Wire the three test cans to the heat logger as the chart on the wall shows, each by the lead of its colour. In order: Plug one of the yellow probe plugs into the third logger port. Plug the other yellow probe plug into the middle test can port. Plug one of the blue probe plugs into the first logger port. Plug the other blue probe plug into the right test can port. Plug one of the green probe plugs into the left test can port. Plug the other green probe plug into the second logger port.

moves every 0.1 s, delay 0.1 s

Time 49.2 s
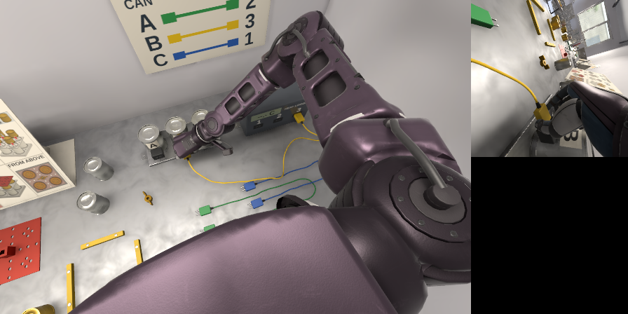C565 R461654326473591533416495445013t517522604i515559605m505537553r492536547l482535543e534563331 E474565

R497500500501502500500t496491500i498504500m500500505r500499504l500499504
R495500501503505500500t497497500m500500505l500499503
R495501497504508501500t498501500m500500505r500498503e484492501
R498501493506510501500t499501500l500500501e482493500
R500501492507511501500t500501500m500500502l500500501
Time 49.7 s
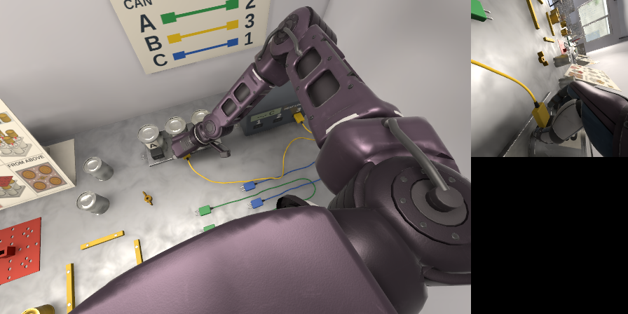C565 R460654326475589537413496451027t513512604i513566606m505537560r492534552l482533547e529561331 E474565

R500502492507511500500r500501502l501500503
R500502493505509500500
R500501495504506500500e494504498
R500500497502503500500
hold
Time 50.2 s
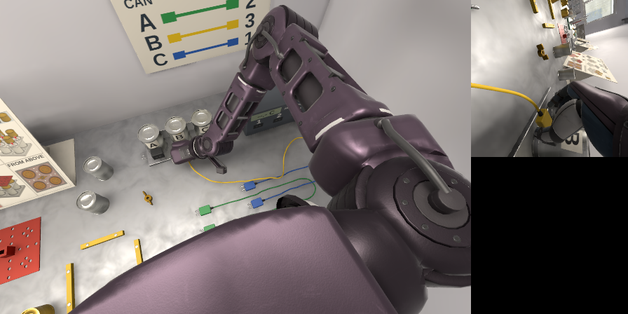C565 R460654323482585550406500466026t513513604i512566606m505537562r492534555l483533550e522561330 E474565

hold
Rt500505500i500494500
hold
Rt500505500i500494500e503503500
Rt500499500i500494500
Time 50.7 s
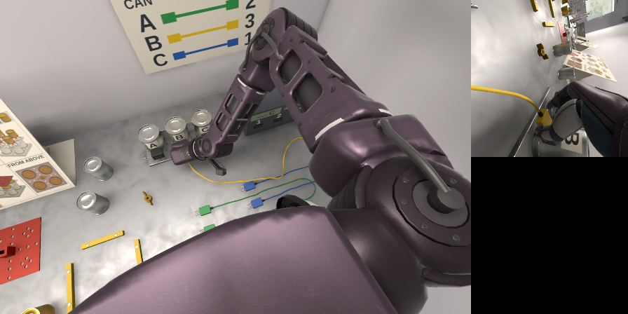C565 R460654323482585550406500466021t513516605i513561606m505537562r492534555l483533550e522561330 E474565

Rt500499500i500494500
Ri500493500
Ri501493500
Ri501493500
Ri501493500
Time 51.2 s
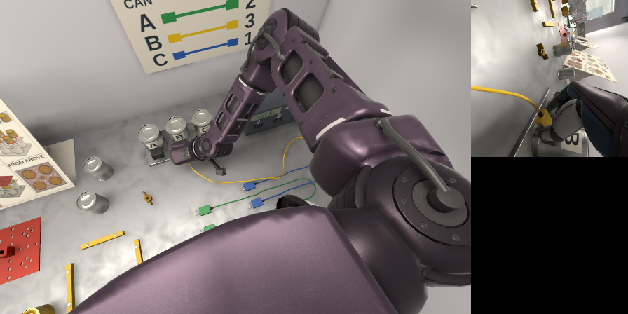C565 R460654323482585550406500466017t513514605i513551606m505537562r492534555l483533550e522562330 E474565

Rt500503500i500497499
R500500499t501518496i503483492m500500499r500500499l500500499
Rt503533489i506471483m500500497r500500498l500500498
Rt504540482i508464475r500500497
Rm500500497l500500498e503502500
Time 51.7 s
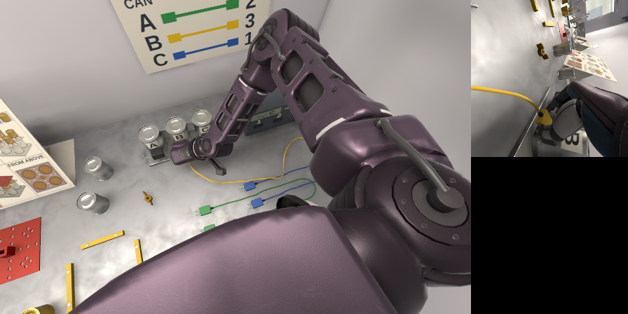C565 R460654323482585550406500466013t513517604i514549605m505537560r492534554l482533549e523562330 E474565

Rt505539482i508463475m500500497r500500498l500500498
Rr499500498e503502500
Rm500500497r499500498l500500498
hold
Ri509462474m500500498r500501498l500501498
Rm500500498r500501498
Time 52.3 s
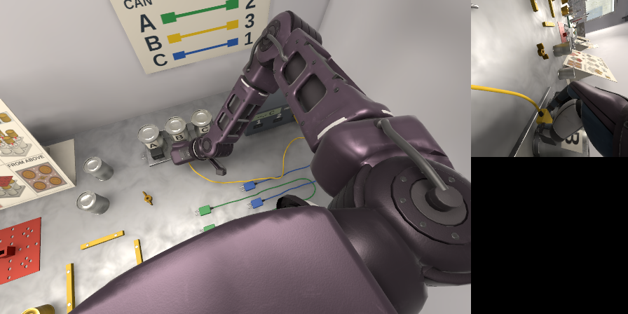C565 R460655323482585550406500467012t512519604i513549606m505537555r491534550l482534545e524563330 E474565

hold
hold
R498499500500502499500m500501499r500501499l500501499
R498499502500504499500
R498500504
R498500505501500500500
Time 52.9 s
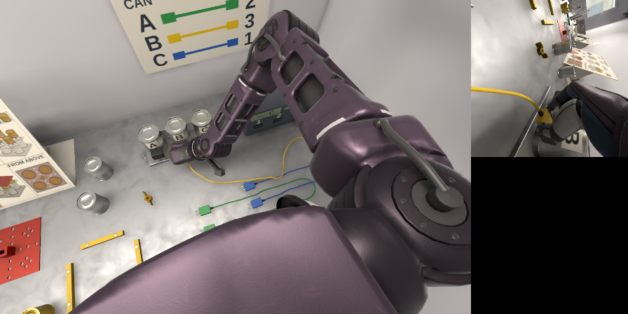C565 R460654324484585550405500469012t513519604i513549606m506538553r492535548l482535543e523562330 E474565

R498500506501498500500i508463475r500501499
R498500506501497500500
R498500506501497500500
R498500506501498500500
R498500506500498501500
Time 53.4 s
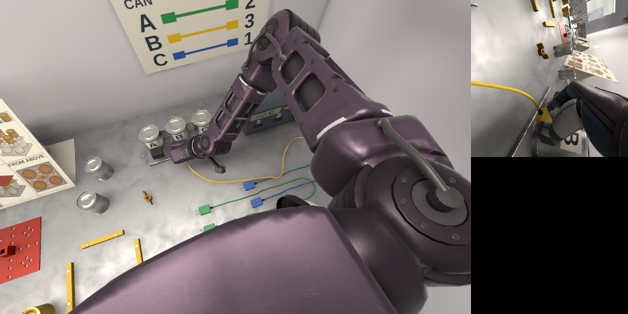C565 R459654325482585550406501465012t515519604i514550606m506538553r492536547l482535543e523562331 E474565

hold
Rt501537483i508462474
R498500506501500500500
hold
hold
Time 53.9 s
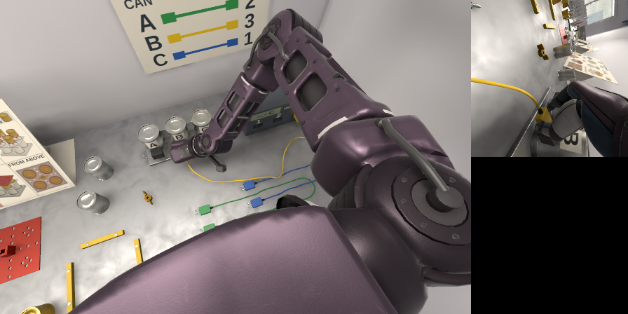C565 R459654325481585549407500463012t516520604i514550606m506538553r492536547l482535543e524562331 E474565

R499500502501501500500
R500500499501502500500
R501501497501502500500t500536483i508460473
R501500495500502500500
R501500495
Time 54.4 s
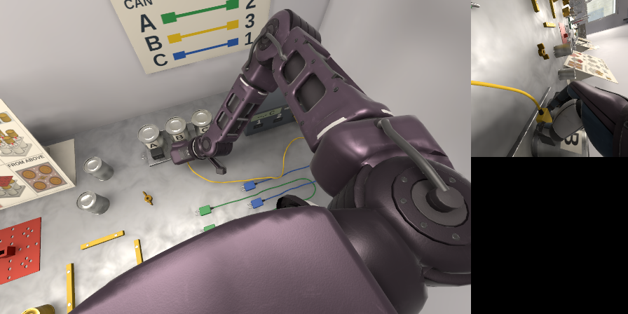C565 R460654323482584550406501465012t514520604i513551606m506538553r492536547l482535543e523562330 E474565

hold
R501499496500500500500
hold
R500500497t502528490i507467482
R499500498t501510498i502488496
R499499499t500499500i500501500
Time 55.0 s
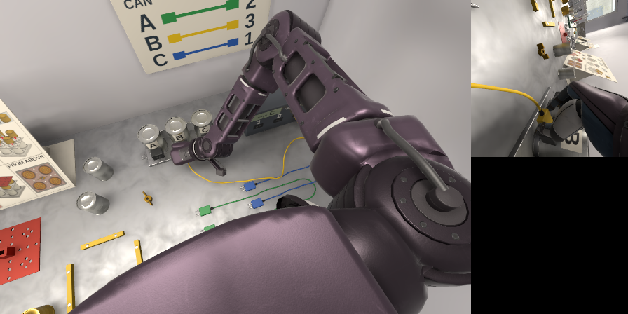C565 R460655323482585550406500467012t512520604i513551606m506538553r492536547l482535543e524562330 E474565

R499499500t500498500i500504500
Rt500496499i500505499
Rt500489500i500516499m500498503r500499504l500499503
R500499499t500491500i499513499m500499503r500499503
R500495497t500499501i500508500m500499506r500498506l501498504
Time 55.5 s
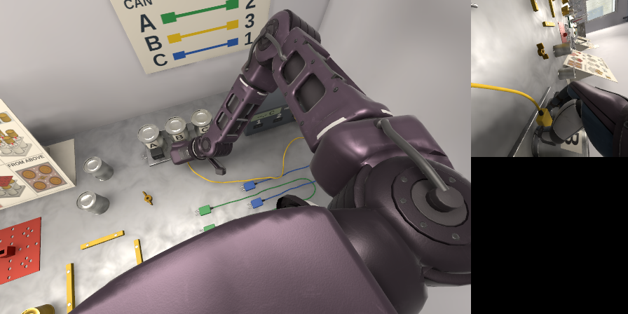C565 R460654323482585550406500466022t512513604i513558605m506537554r492536548l482535544e523562330 E474565

R501491496m500500505r500500503l500500502
R502485494m500500505r500500503l500500501
R503480492500499500500t500502500m500500503r500500502l500500501
R506477486500492500500r500499502e510481504
R511478482500485500500l501499502e517482504
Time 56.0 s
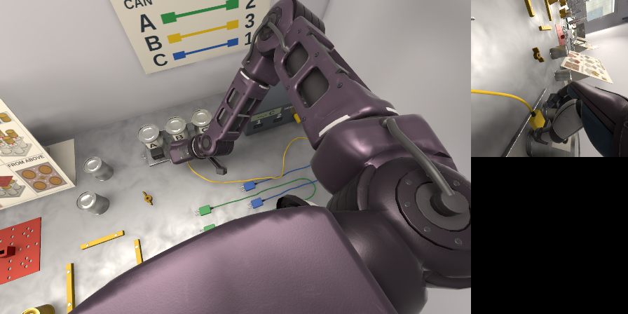C565 R461649321482585550406500466027t512512605i513566605m506536561r492534554l482534548e524557331 E474565

R518483482500482500500m500500501r500500501e526485504
R523488483500481500500e533493502
R527493485500481500500l500500501e538499500
R528497486500481500500e539502498
R529500487500481500500
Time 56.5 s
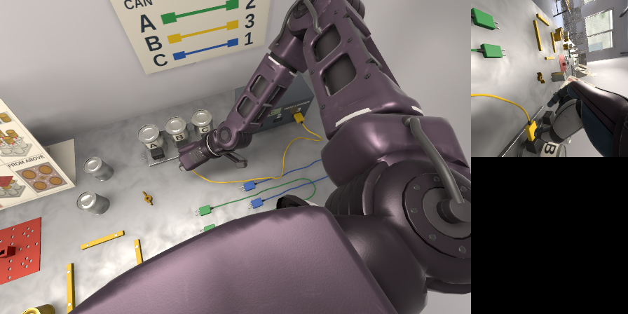C565 R470641313467584542421500439026t513513605i513566605m506536562r492534555l482533550e538551333 E474565

R529501488500481500500
R529502488500481499500
R529503488500481499500
R529503487500481500500
R529502487500481500500
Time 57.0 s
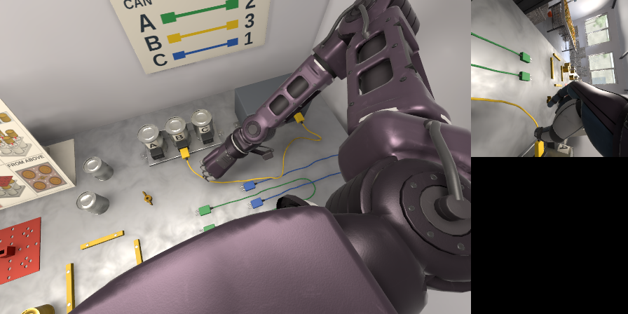C565 R485641306455584529447500415026t513513605i513566605m506536563r492534555l482533550e558554329 E474565

R528501487500482500500
R527500486500482500500e531512481
R527500486500481499500e526511482
R527501486500481499500e521507485
R526501485499481500500e515503489
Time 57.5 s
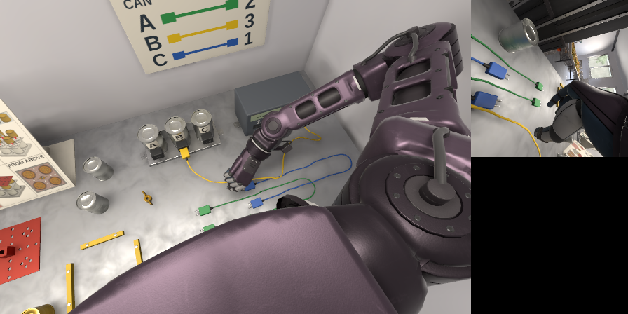C565 R501642298448584512478501402026t513513605i513566605m506536563r492534555l482533550e576561319 E474565

R526501485499481500500e513502490
R525503485500481499500e510503492
R524507485500482499500e506503495
R520513487500482499500
R515518490500483499500
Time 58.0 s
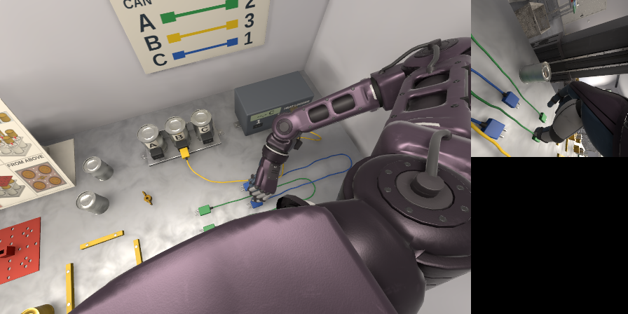C565 R515643290447584494513500401026t513513605i513566605m506536563r492534555l482533550e582562314 E474565

R508519494500486500500e490514503
R502516498500490500500e491513502
R500509499500494499500e494508502
R499503499
hold
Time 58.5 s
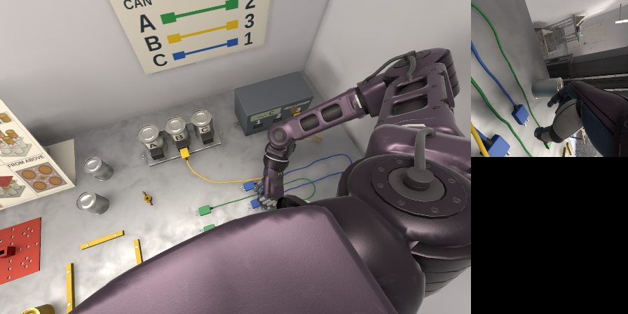C565 R519651287450584482535500406026t513513605i513566605m506536563r492534555l482533550e578568316 E474565

hold
hold
hold
R499500500
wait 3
R500504499
R501510499
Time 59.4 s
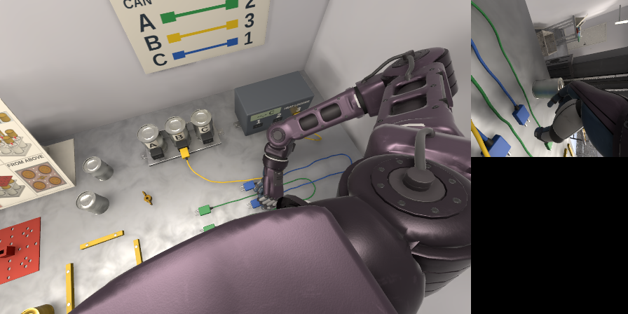C565 R519651287450585482535500406026t513513605i513566605m506536563r492534555l482533550e578568316 E474565

R500516499500499500500
R500521498
R500524499
R500523499t500505500i500495500
R500516499
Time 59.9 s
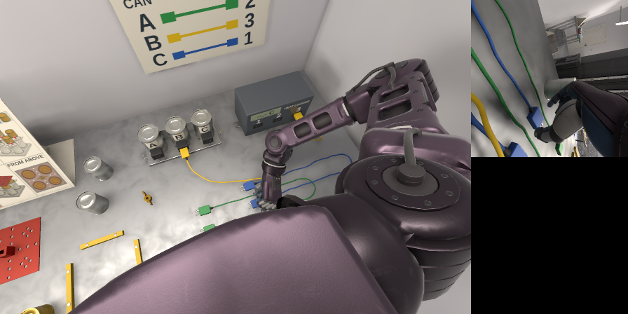C565 R520661287450585481536500407026t513513605i513566605m506536563r492534555l482533550e575573316 E474565

R499508499t500505500i500495500
Rt500505500i500495500
Rt500504500i500495500
Rt500505500i500495500
Rt500505500i500495500
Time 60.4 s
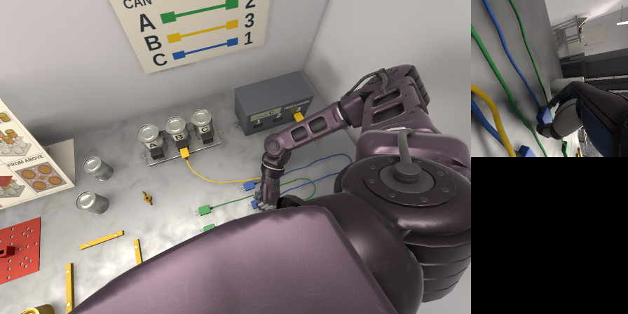C565 R520665287450585481536500407014t513520605i513558605m506536563r492534555l482533550e573576316 E474565

Rt500503500i500495500
Rt501514496i502486496m500500499r500500499l500500499
Rt503529488i505472487m500500497r500500497l500500498
Rt505539479i507464478l501500498
R500497500t505538480m500500497l501501498
R500493500t505539479i508463478m500500497r500500498l501501498
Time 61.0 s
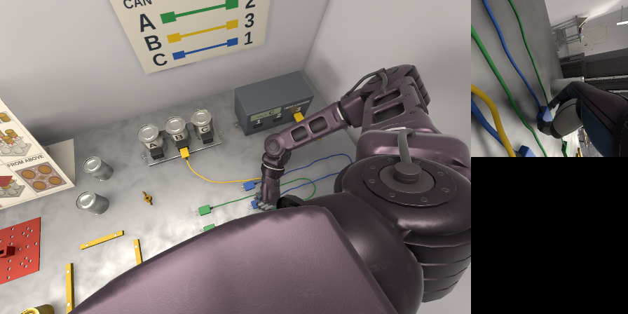C565 R520665287450585481536500407009t513523604i513554605m506537560r492534553l482533548e573576316 E474565

R499489499r500500498l500500498
R499486499m500500497r500500498l500500498e504489502
R499485499
R499487499t504537480i508462477m500500497r500500498l500500498
R500493499
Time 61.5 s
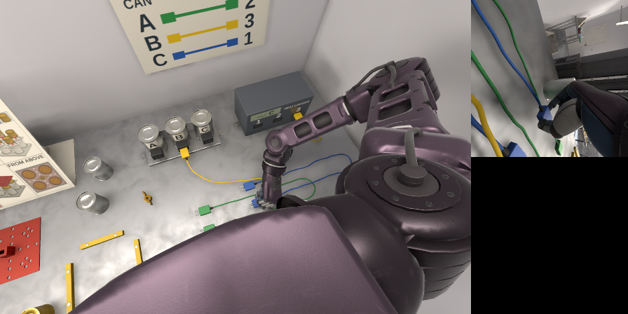C565 R520659287450585481535500406009t513525604i513555605m506537556r492534550l482533546e575572316 E474565

hold
Rt505537480m500501499r500501498l500501499
hold
R499499500
R499493500500502500500
R499486502500505500500m500500499r499501499l500501499
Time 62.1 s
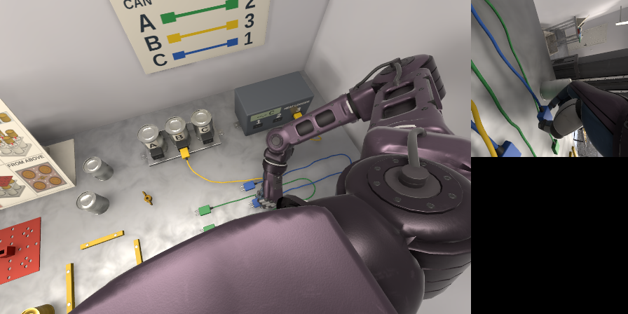C565 R520657287450585481536500407009t512525604i513555605m506538553r492535548l482534543e576571316 E474565

R500482505500510500500
R501481509500515500500
R501484514500518500500
R501487518500519500500
R502490521499519500500
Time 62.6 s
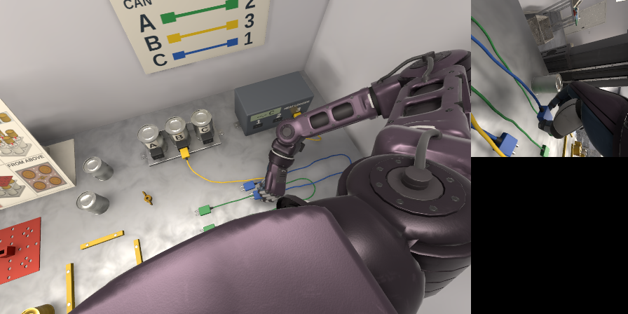C565 R520649291448585492516500401009t512525604i513555605m506538552r491536547l482535543e584565312 E474565

R503492522499519500500
R503495523500519500500
R504496523500518500500
R505497522500518500500
R505497522500519500500
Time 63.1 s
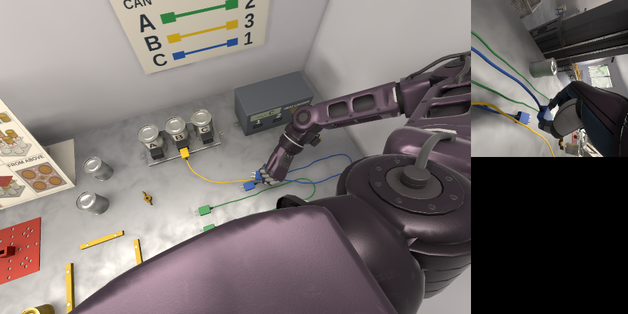C565 R522645304448585509482499402009t512525604i513555605m506538552r491536547l482535543e591562306 E474565

R505498522500519500500
R505500523500519500500
R504501522500518500500
R504501522500518500500
R503502523500519500500
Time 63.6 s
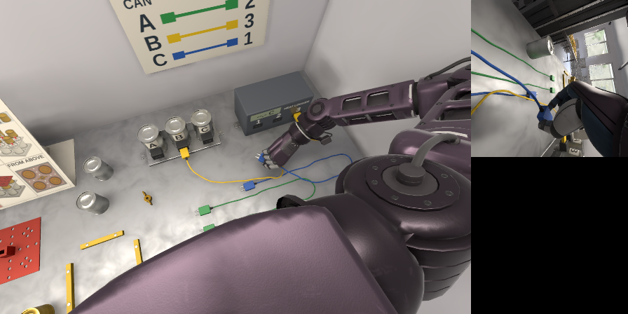C565 R525645317454585525450499414009t512525604i513555605m506538552r491536547l482535543e594560303 E474565

R503503522500519500500
R502505522500518500500
R500507522500518499500
R496508522500519500500
R495510521500519500500
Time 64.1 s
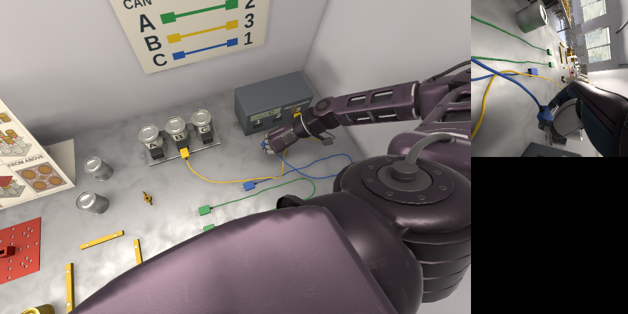C565 R527647329465585539424498435009t512525604i513555605m506538552r491536547l482535543e595561302 E474565

R494511520500518500500e496514500
R493511518500517500500
R494510514500514500500
R495507510500511500500
R497503505
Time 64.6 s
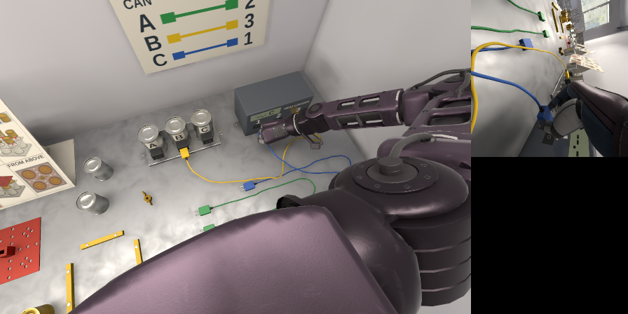C565 R525653340479586547408498462009t512525604i513555605m506538552r491536547l482535543e592567303 E474565

R498500501501502500500
hold
hold
hold
hold
R497500502499500500500
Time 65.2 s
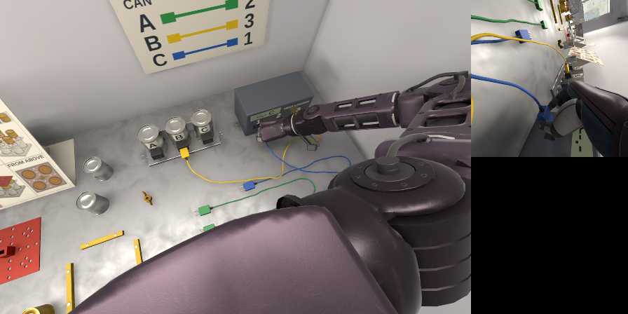C565 R525654341481585548406498467009t512525604i513555605m506538552r491536547l482535543e592568303 E474565

R496500505
R495499507
R496499507500499500500e498503501
R496499508500498500500e497505501
R496499508500498500500e497505501
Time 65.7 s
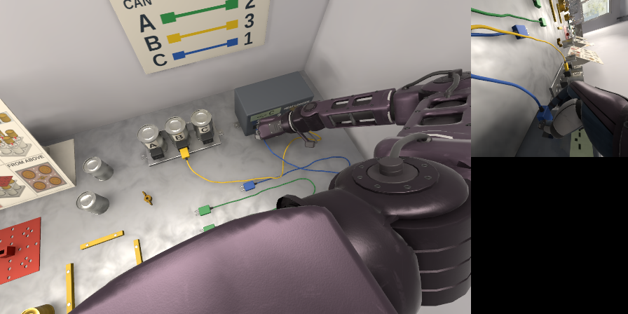C565 R524654344481586548406497467009t513525604i513555605m506538552r491536547l482535543e590569304 E474565

R496499507
hold
hold
hold
R497500506500496500500
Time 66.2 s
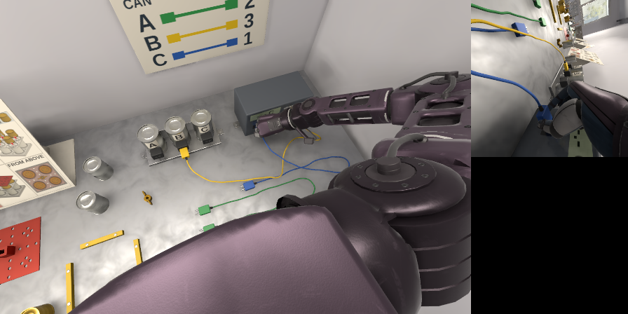C565 R523654345480586547406497465009t514525604i513555605m506538552r491536547l482535543e589570305 E474565

R497499508500493500500
R496499509501494500500
R495500509501496500500
R495500509501497500500e497507500
R495500509501497501500t501536481i508461476r500501500
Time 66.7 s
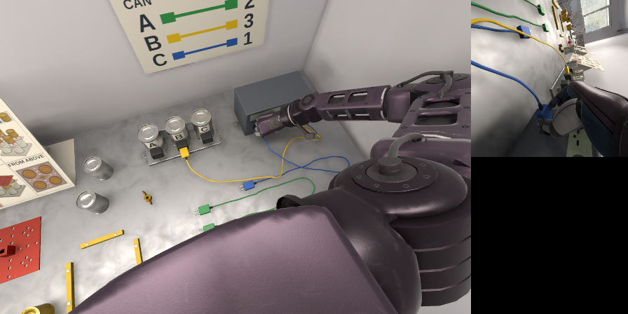C565 R523654347476586545410498457009t517525604i513556605m506538552r491536547l482535543e588571307 E474565

R495500509501498501500
R495500509500498500500t499535482
R495500509500498500500
hold
R495500509501499501500t501536480i508461478
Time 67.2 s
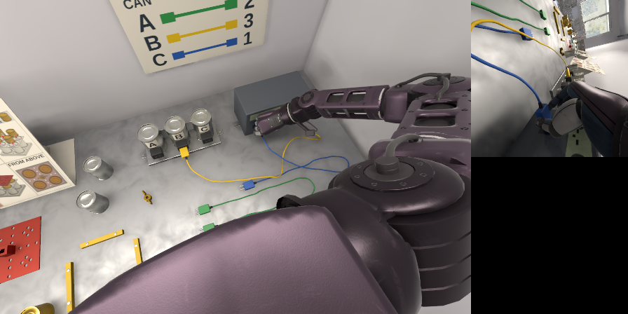C565 R522654348474587543412497453008t518526604i513556605m506538552r491536547l482535543e587572307 E474565

hold
hold
hold
Rt498533482i508460477
R495500507501499501500
R496500506501491501500
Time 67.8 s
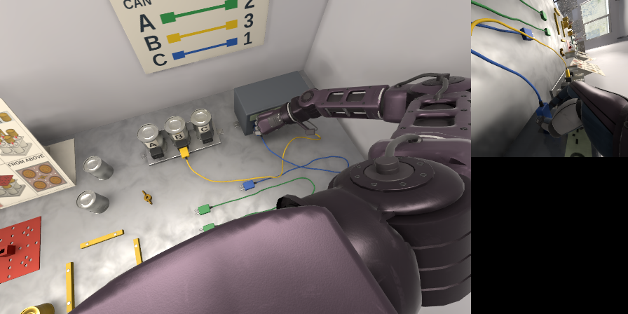C565 R522654348474587543413497451007t519528603i513557606m506538552r491536547l482535543e587572307 E474565

R497499505501485501500
R496499506501492501500
R495500506500502501500
R495499506500503500500t496531484i509458476
R495499507501499500500
